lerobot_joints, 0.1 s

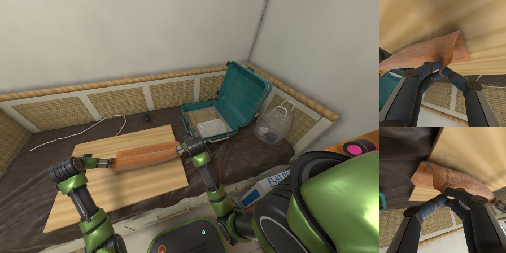R joints -13 0 128 -17 -84 -103, 544 -97 151, 42 48 -77, -61 78 15, 0, tips 0 -1 142, 12 12 144, -12 5 148. L joints 19 9 118 5 -83 -130, 580 299 151, 38 -46 -80, 62 77 -16, 0, tips 0 5 145, 12 -8 146, -12 -6 148. Torso joints 308. Base. Head -18 46. Camera 109 -24 793, 66 -21 -72, -31 -95 0
{"right_j1.pos": -12.5, "right_j2.pos": 0.4, "right_j3.pos": 127.6, "right_j4.pos": -16.8, "right_j5.pos": -84.0, "right_j6.pos": -103.4, "right_grip.pos": 0, "right_thumb_x.pos": 0.0, "right_thumb_y.pos": -0.9, "right_thumb_z.pos": 141.6, "right_index_x.pos": 11.5, "right_index_y.pos": 11.8, "right_index_z.pos": 144.2, "right_middle_x.pos": -11.5, "right_middle_y.pos": 5.0, "right_middle_z.pos": 148.0, "left_j1.pos": 18.8, "left_j2.pos": 9.0, "left_j3.pos": 118.4, "left_j4.pos": 5.0, "left_j5.pos": -83.1, "left_j6.pos": -130.1, "left_grip.pos": 0, "left_thumb_x.pos": 0.0, "left_thumb_y.pos": 4.9, "left_thumb_z.pos": 144.5, "left_index_x.pos": 11.5, "left_index_y.pos": -8.2, "left_index_z.pos": 146.4, "left_middle_x.pos": -11.5, "left_middle_y.pos": -6.1, "left_middle_z.pos": 147.7, "t1.pos": 308.2, "forward.pos": 0.0, "left.pos": 0.0, "turn_left.pos": 0.0, "pan.pos": -17.9, "tilt.pos": 46.0}

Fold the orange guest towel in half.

{"right_j1.pos": -13.2, "right_j2.pos": 5.6, "right_j3.pos": 122.6, "right_j4.pos": -20.3, "right_j5.pos": -87.2, "right_j6.pos": -101.6, "right_grip.pos": 0, "right_thumb_x.pos": 0.0, "right_thumb_y.pos": 19.5, "right_thumb_z.pos": 128.0, "right_index_x.pos": 11.5, "right_index_y.pos": -4.3, "right_index_z.pos": 137.4, "right_middle_x.pos": -11.5, "right_middle_y.pos": -21.3, "right_middle_z.pos": 132.7, "left_j1.pos": 15.7, "left_j2.pos": 13.7, "left_j3.pos": 113.5, "left_j4.pos": -0.4, "left_j5.pos": -84.9, "left_j6.pos": -126.9, "left_grip.pos": 0, "left_thumb_x.pos": 0.0, "left_thumb_y.pos": -21.1, "left_thumb_z.pos": 127.5, "left_index_x.pos": 11.5, "left_index_y.pos": 14.8, "left_index_z.pos": 134.2, "left_middle_x.pos": -11.5, "left_middle_y.pos": 20.7, "left_middle_z.pos": 132.6, "t1.pos": 308.2, "forward.pos": 0.0, "left.pos": -0.1, "turn_left.pos": 0.0, "pan.pos": -17.9, "tilt.pos": 46.0}
